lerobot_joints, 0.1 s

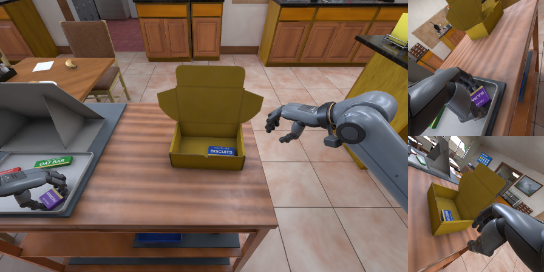R joints 8 56 0 130 68 -65 0, 531 -222 1009, 19 17 -97, 74 62 26, 29, tips 16 24 124, 26 70 124, 6 70 125, -15 70 121. L joints -23 43 31 122 77 -81 -38, 389 451 883, 1 -1 -100, -80 60 -1, 40, tips 17 -18 124, 26 -74 125, 6 -74 124, -15 -73 121. Torso joints 640. Base. Head 0 45. Camera 131 0 1398, 71 0 -71, 0 -100 0
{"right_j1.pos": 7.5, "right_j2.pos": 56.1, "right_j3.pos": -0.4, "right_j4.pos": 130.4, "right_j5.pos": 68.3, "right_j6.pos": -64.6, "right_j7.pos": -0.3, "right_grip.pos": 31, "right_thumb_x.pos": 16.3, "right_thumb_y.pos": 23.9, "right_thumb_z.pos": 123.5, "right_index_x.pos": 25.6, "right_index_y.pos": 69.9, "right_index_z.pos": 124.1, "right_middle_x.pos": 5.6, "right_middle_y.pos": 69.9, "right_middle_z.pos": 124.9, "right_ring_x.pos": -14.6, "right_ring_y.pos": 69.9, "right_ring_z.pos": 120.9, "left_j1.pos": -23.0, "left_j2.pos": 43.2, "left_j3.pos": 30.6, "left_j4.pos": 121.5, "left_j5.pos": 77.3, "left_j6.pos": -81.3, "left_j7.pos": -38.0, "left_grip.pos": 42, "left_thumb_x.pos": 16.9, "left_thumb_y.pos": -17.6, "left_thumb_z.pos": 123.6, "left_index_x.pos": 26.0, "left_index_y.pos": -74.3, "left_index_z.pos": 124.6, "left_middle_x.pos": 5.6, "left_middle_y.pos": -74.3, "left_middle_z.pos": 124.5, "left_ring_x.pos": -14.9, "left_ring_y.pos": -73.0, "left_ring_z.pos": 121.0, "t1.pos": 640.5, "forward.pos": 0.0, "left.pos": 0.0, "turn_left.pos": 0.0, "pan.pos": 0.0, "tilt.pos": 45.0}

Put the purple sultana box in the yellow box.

{"right_j1.pos": 7.6, "right_j2.pos": 56.1, "right_j3.pos": -0.4, "right_j4.pos": 130.4, "right_j5.pos": 68.3, "right_j6.pos": -64.7, "right_j7.pos": -0.4, "right_grip.pos": 30, "right_thumb_x.pos": 16.4, "right_thumb_y.pos": 24.1, "right_thumb_z.pos": 123.5, "right_index_x.pos": 25.6, "right_index_y.pos": 69.9, "right_index_z.pos": 124.1, "right_middle_x.pos": 5.6, "right_middle_y.pos": 69.8, "right_middle_z.pos": 124.8, "right_ring_x.pos": -14.5, "right_ring_y.pos": 69.9, "right_ring_z.pos": 120.8, "left_j1.pos": -23.0, "left_j2.pos": 43.1, "left_j3.pos": 30.6, "left_j4.pos": 121.5, "left_j5.pos": 77.3, "left_j6.pos": -81.2, "left_j7.pos": -38.1, "left_grip.pos": 27, "left_thumb_x.pos": 16.7, "left_thumb_y.pos": -25.8, "left_thumb_z.pos": 122.8, "left_index_x.pos": 26.0, "left_index_y.pos": -69.5, "left_index_z.pos": 123.8, "left_middle_x.pos": 5.6, "left_middle_y.pos": -71.8, "left_middle_z.pos": 124.1, "left_ring_x.pos": -15.0, "left_ring_y.pos": -71.6, "left_ring_z.pos": 121.2, "t1.pos": 640.4, "forward.pos": 0.0, "left.pos": 0.0, "turn_left.pos": 0.0, "pan.pos": 0.0, "tilt.pos": 45.0}
